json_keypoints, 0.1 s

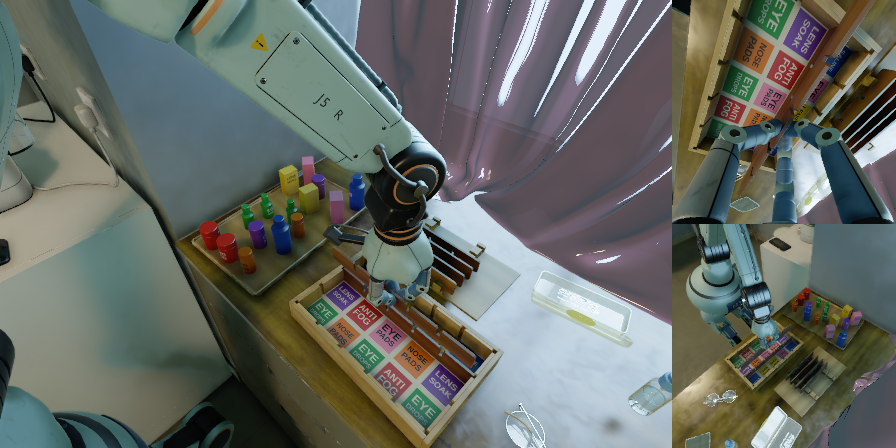R 415 -185 107, 10 -1 -99, 98 -14 10, 0, tips 0 -10 146, 5 4 145, -5 4 146. Base. Camera 102 -340 573, 55 48 -68, 64 -77 -3
{"arm": {"points": [403.1, -183.0, 226.1, 405.3, -183.4, 105.7, 424.9, -186.2, 107.7], "thumb": [0.0, -10.4, 145.7], "index": [5.1, 3.8, 145.0], "middle": [-4.7, 3.8, 145.5]}, "base": [0.0, 0.0, 0.000]}

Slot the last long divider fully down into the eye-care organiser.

{"arm": {"points": [371.3, -183.9, 211.3, 351.8, -181.7, 89.2, 410.3, -190.3, 94.2], "thumb": [0.0, 18.5, 124.8], "index": [-27.5, -16.2, 112.4], "middle": [28.7, -16.2, 111.9]}, "base": [-0.2, 0.0, 0.000]}
